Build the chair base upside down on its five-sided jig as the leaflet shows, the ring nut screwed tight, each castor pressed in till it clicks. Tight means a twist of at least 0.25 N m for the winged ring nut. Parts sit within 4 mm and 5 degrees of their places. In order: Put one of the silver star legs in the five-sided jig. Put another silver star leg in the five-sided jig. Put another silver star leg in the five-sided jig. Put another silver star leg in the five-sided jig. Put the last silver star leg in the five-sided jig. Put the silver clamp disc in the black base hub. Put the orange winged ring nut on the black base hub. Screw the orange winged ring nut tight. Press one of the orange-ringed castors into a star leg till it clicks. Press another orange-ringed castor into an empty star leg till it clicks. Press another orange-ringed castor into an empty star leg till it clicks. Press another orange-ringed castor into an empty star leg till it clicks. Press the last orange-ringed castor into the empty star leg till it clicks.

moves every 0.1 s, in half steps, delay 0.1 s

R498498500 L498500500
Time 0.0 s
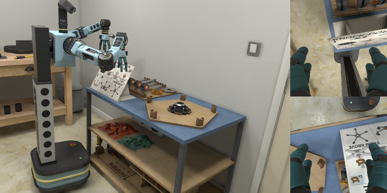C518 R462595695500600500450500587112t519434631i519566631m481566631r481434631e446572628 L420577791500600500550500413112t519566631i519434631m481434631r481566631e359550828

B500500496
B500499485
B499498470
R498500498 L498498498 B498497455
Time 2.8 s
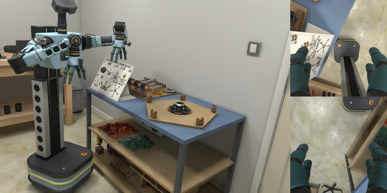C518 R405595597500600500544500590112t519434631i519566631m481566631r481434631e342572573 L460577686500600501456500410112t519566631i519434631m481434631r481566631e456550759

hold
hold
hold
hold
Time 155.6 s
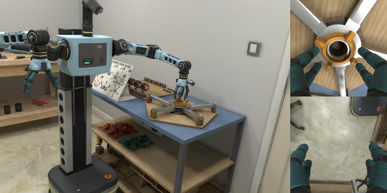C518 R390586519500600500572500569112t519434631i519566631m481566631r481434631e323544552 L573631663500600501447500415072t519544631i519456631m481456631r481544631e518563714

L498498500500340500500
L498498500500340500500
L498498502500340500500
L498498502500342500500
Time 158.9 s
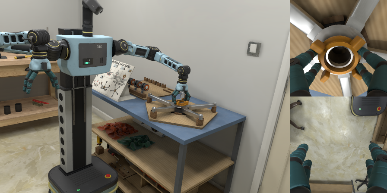C518 R391586519500600500572500569112t519434631i519566631m481566631r481434631e323544552 L573639663500600499600500509072t519544631i519456631m481456631r481545631e518567713

L498500500500648500500
L498500500500648500500
L498500502500648500500r500499500
L498500502500650500500
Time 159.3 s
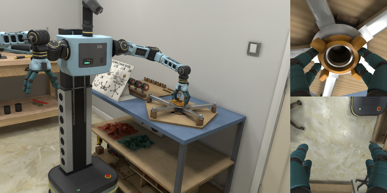C518 R391586519500600500572500569112t519434631i519566631m481566631r481434631e323544552 L573639662499600500575501433072t519544631i519456631m481456631r481544631e518567713

L498500502500650500500
L498500500500650500500
L498500500500648500500
L498500500500648500500
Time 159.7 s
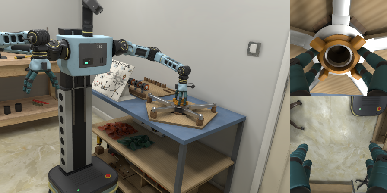C518 R391586519500600500572500569112t519434631i519566631m481566631r481434631e323544552 L573640662499600501502501400072t519544631i519456631m481456631r481544631e518567712

L500500500498648500500
L500500502498648500500
L500500502498648500500
L498500502500648498500
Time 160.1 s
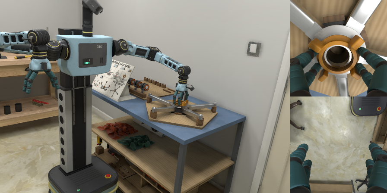C518 R390586519500600500572500569112t519434631i519566631m481566631r481434631e323544552 L573640662499600501428500430072t519544631i519456631m481456631r481544631e518567712

L498500502500646498500
L498500500500640500500
L498500500500624500500
L498500500500602500500
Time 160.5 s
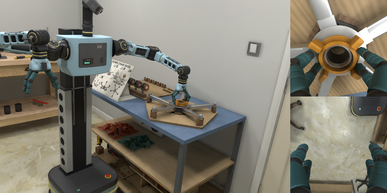C518 R391586519500600500572500569112t519434631i519566631m481566631r481434631e323544552 L573640663501600501400500502072t519544631i519456631m481456631r481544631e518566713

L498500500500574500500
L498500500500548500500
L498500500500526500500
L498500500500512500500
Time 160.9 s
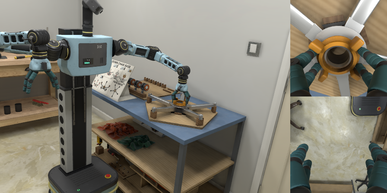C518 R391586519500600500572500569112t519434631i519566631m481566631r481434631e323544552 L573640662501600500409500542072t519544631i519456631m481456631r481544631e518566713

hold
Li500501499
Lm500501499
hold
L498496502i500501500
L498488502500496500500
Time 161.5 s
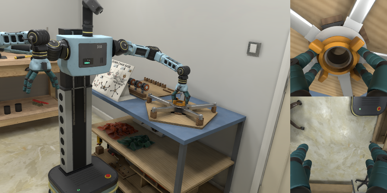C518 R391586519500600500572500569112t519434631i519566631m481566631r481434631e323544552 L573640662501600500411500545072t519544631i519456630m481456631r481544631e518566713

L498478502500490500500
L498466500500478500500m500500501
L498460500500458500500m500499501
L498460502500434500500i500500501
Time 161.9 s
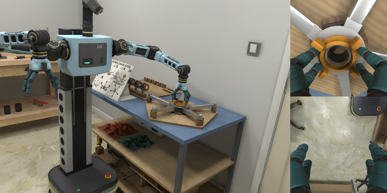C518 R391586519500600500572500569112t519434631i519566631m481566631r481434631e323544552 L573637662501600500409500541071t519544631i519456631m481457630r481544631e518565713

L500470502500406500500
L500480502500382500500
L500488502500364500500
L498494500500352500500
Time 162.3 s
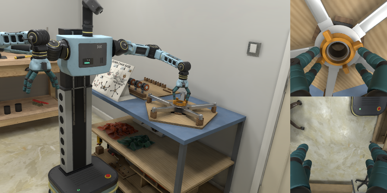C518 R390586519500600500572500569112t519434631i519566631m481566631r481434631e323544552 L573632662500600501400500497071t519544631i519456631m481456631r481544631e518563714

L498498500500346500500
L498498502500344500500
L498500502500342500500
L498498502500340500500
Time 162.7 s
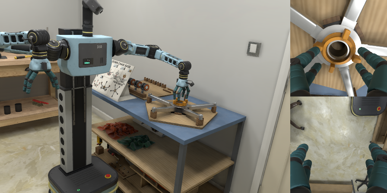C518 R391586519500600500572500569112t519434631i519566631m481566631r481434631e323544552 L573632662500600501434500425071t519544631i519456632m481456631r481544631e518564713

L498500502500340500500
L498498500500340500500
L498498500500340500500
L498498500500340500500
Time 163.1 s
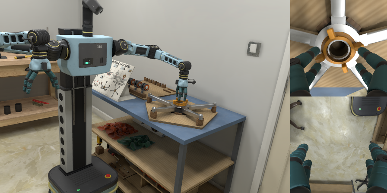C518 R391586519500600500572500569112t519434631i519566631m481566631r481434631e323544552 L573632663499600500516501401071t519544631i519456632m481456631r481544631e518564714

L498498502500342500500
L498500502500342500500
L498500502500342500500
L498500502500340500500
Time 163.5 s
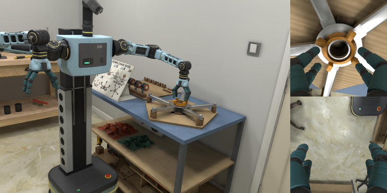C518 R391586519500600500572500569112t519434631i519566631m481566631r481434631e323544552 L573632662499600499586500450071t519544631i519456632m481456631r481544631e518563714

L498498502500340500500
L498498500500340500500
L498498500500348500500
L498498500500358500500
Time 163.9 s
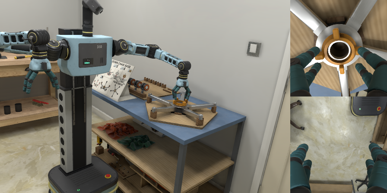C518 R391586519500600500572500569112t519434631i519566631m481566631r481434631e323544552 L573632663500600499594500535071t519544631i519456632m481456631r481544631e518563714

L498498502500382500500
L500498502500412500500
L500498502500444500500
hold
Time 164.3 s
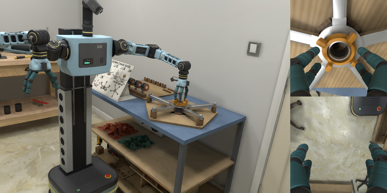C518 R391586519500600500572500569112t519434631i519566631m481566631r481434631e323544552 L573632662501600500549500587071t519544631i519456632m481456631r481544631e518563714

L498500500498488500500
hold
hold
L498498502
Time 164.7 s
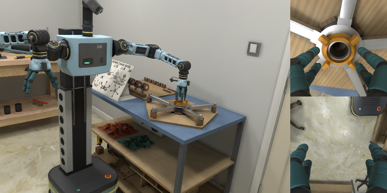C518 R391586519500600500572500569112t519434631i519566631m481566631r481434631e323544552 L573632662501600499538500593071t519544631i519456632m481456631r481544631e518563714

L498500502
L498504502
L498510502
L498522502
L498532502500502500500
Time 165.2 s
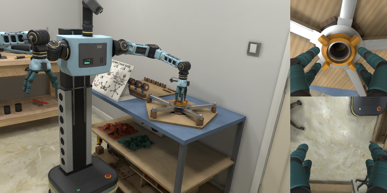C518 R391586519500600500572500569112t519434631i519566631m481566631r481434631e323544552 L573633662501600499538501592071t519544631i519456632m481456631r481544631e518563714

L498536502500512500500
L500536500500526500500
L500526500500550500500
L498516500500576500500
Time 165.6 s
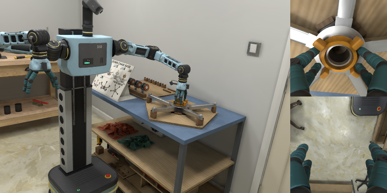C518 R391586519500600500572500569112t519434631i519566631m481566631r481434631e323544552 L573638663500600499545501589071t519544631i519456632m481456631r481544631e518565714

L498508500500602498500
L498502502500624498500i500500499
L498500502500638498500
L498500500500646500500
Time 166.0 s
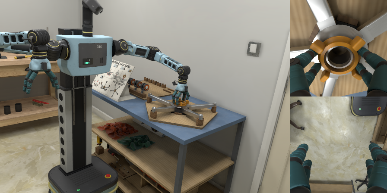C518 R390586519500600500572500569112t519434631i519566631m481566631r481434631e323544552 L573640663500600499586500552072t519544631i519456631m481456631r481544631e518566713

L498500500500648500500
L498500500500650500500
L498500502500650500500
L498500502500650500500
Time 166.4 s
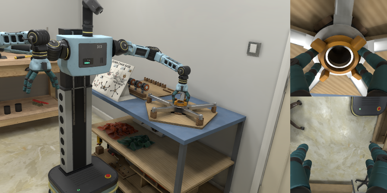C518 R391586519500600500572500569112t519434631i519566631m481566631r481434631e323544552 L573640662499600499596501473072t519544631i519456631m481456631r481544631e518567713

L498500500500650498500
L498500500500650498500
L498500500500650498500
L498500502500650500500
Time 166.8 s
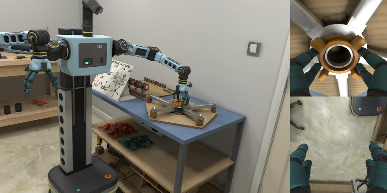C518 R391586519500600500572500569112t519434631i519566631m481566631r481434631e323544552 L573640662499600500545500411072t519544631i519456631m481456631r481544631e518567712

L498500502500650500500
L498500502500652500500
L498500502500652500500r500501500
L500500502500652500500
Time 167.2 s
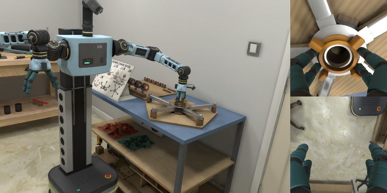C518 R391586519500600500572500569112t519434631i519566631m481566631r481434631e323544552 L573640662499600500464500407072t519544631i519456631m481455631r481544631e518567712

L500500500500650500500r500501500
L500500500500650500500t499501501r500499500
L498500500500646500500m500501500r500499500
L498500500500642500500
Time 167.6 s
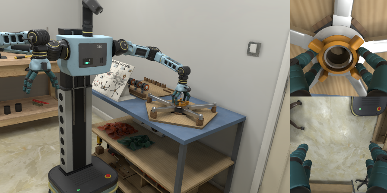C518 R390586519500600500572500569112t519434631i519566631m481566631r481434631e323544552 L573640662500600501407500463072t518544631i519456631m481455631r481544631e518567712

L498500500500624500500i500500501
L498500502500604500500t501501500i500504501m500502500r500498500
L498500502500576500500t501495499i500512500m500510500r500490500
L498500502500550500500t501489499i500520499m500518499r500481499
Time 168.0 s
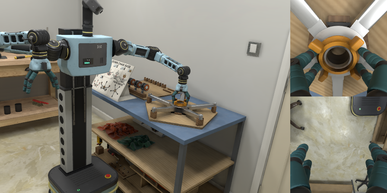C518 R391586519500600500572500569112t519434631i519566631m481566631r481434631e323544552 L573640663500600501404500529072t518545632i519456631m481456631r481543631e518566712

L498500500500528500500t500485498i500526496m500523497r500477497
Lt500493500i500516499m500515499r500486499
Lt500498500i500511499m500509499r500491499
Lt500500501i500507500m500506500r500494500
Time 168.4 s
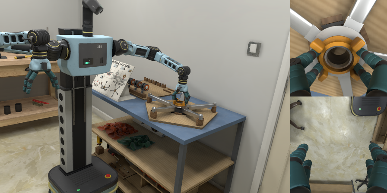C518 R391586519500600500572500569112t519434631i519566631m481566631r481434631e323544552 L573640662500600501411500545063t519539631i519460631m481459631r481539631e518566713

Lt500502500i500504500m500503500r500497500
Lt500503500i500502500m500501500r500499500
L496496502500498500500t500504500i500501500m500499500r500501500
L496490502500496500500i500501500
L496480502500488500500t500503500i500500499m500498500r500502500
L498466500498476500500t500501500i500497500m500498500r500504500
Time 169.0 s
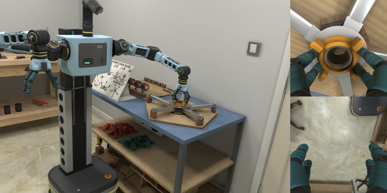C518 R391586519500600500572500569112t519434631i519566631m481566631r481434631e323544552 L573640662500600501411500545068t519543631i519459631m481458631r481540631e518566713

L498460500498456500500i500496500m500498500
L498460502500434500500
L498470502500408500500i500498500
L500480502500384500500
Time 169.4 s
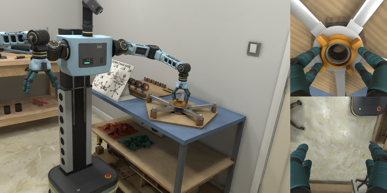C518 R390586519500600500572500569112t519434631i519566631m481566631r481434631e323544552 L573635662500600500404500526072t519544631i519456631m481456631r481543631e518564714

L500488502500364500500
L498494500500352500500
L498498500500346500500
L498498500500342500500
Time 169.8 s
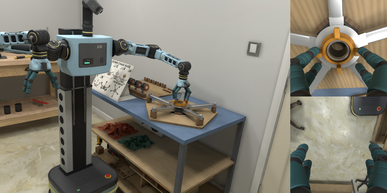C518 R391586519500600500572500569112t519434631i519566631m481566631r481434631e323544552 L573632663500600501409500459072t519544631i519456631m481456631r481543631e518563714

L498498502500340500500
L498498502500340500500
L498500502500340500500
L498500502500342500500
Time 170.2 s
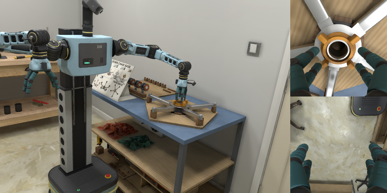C518 R391586519500600500572500569112t519434631i519566631m481566631r481434631e323544552 L573632662499600500473500404072t519544631i519456631m481456631r481544631e518563714

L498500502500342500500
L498498500500340500500
L498498500500340500500
L498498500500340500500
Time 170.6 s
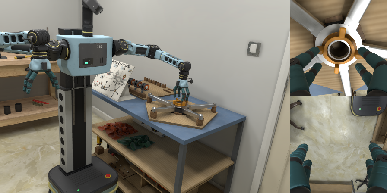C518 R391586519500600500572500569112t519434631i519566631m481566631r481434631e323544552 L573632663499600500557500418072t519544631i519456631m481456631r481544631e518563714

L498498502500340500500
L498498502500340500500
L498498502500340500500
L498500502500342500500
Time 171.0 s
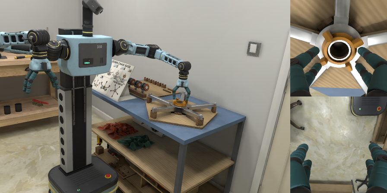C518 R391586519500600500572500569112t519434631i519566631m481566631r481434631e323544552 L573632662500600499600500492072t519544631i519456631m481456631r481544631e518563714

L500500500500348500500
L500500500498360500500
L498498500498382500500
L498498502498412500500
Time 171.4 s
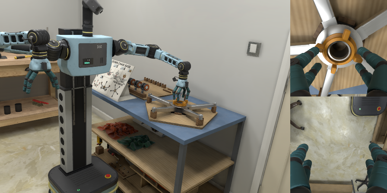C518 R391586519500600500572500569112t519434631i519566631m481566631r481434631e323544552 L573632662500600500572500569072t519544631i519456631m481456631r481544631e518563714

L498498502500444502500
L498498502500470502500
hold
hold
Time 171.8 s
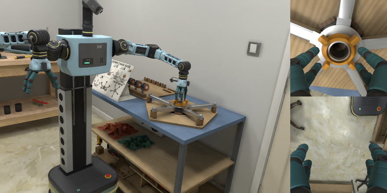C518 R391586519500600500572500569112t519434631i519566631m481566631r481434631e323544552 L573632662500600499539500592072t519544631i519456631m481456631r481544631e518563714

hold
hold
L498504500
L500512500500502498500
L500524502500504500500
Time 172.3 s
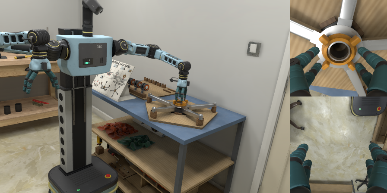C518 R391586519500600500572500569112t519434631i519566631m481566631r481434631e323544552 L573632662500600499538501593072t519544631i519456631m481456631r481544631e518563714

L498532502500508500500
L498536502500518500500
L498536500500532498500
L498526502500556498500
